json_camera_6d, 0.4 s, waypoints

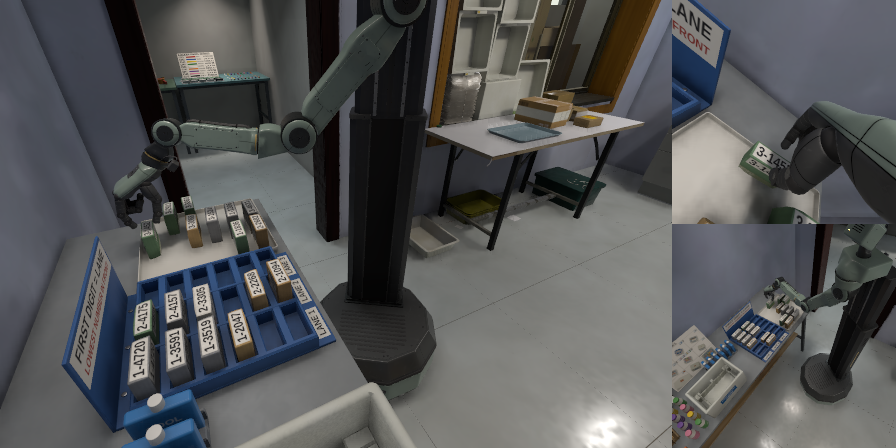R -545 -10 916, -1 85 53, -88 25 -40, 22, tips 20 28 148, 20 85 150, 8 52 89, -13 49 80. Base. Camera 587, -1 -84 -54
{"arm": {"position": [-0.545, -0.010, 0.916], "rotation": [0.471, 0.474, -0.744, -0.882, 0.246, -0.402], "gripper": 0.022, "thumb": [0.020, 0.028, 0.148], "index": [0.020, 0.085, 0.150], "middle": [0.008, 0.052, 0.089], "ring": [-0.013, 0.049, 0.080]}, "base": [0.000, 0.000, 0.000]}

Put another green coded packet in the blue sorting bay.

{"arm": {"position": [-0.544, 0.018, 0.932], "rotation": [0.471, 0.467, -0.749, -0.882, 0.244, -0.403], "gripper": 0.022, "thumb": [0.019, 0.028, 0.148], "index": [0.020, 0.084, 0.150], "middle": [0.008, 0.052, 0.089], "ring": [-0.013, 0.049, 0.079]}, "base": [0.000, 0.000, 0.000]}
